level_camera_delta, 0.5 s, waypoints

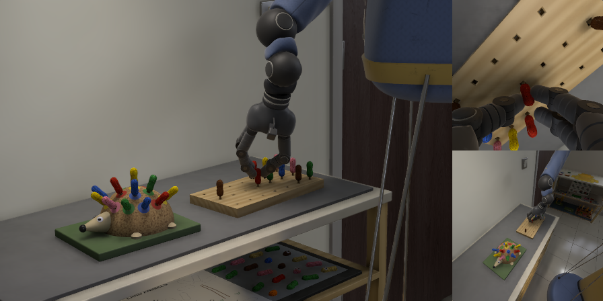R 61 483 1708, -21 93 31, -97 -24 4, 8, tips 0 -14 177, 15 12 178, -15 19 178. Base. Camera 1357, -1 25 97, 100 3 0

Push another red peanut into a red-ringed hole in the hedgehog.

R494473495500500500492t500513494i500485494 B500500500
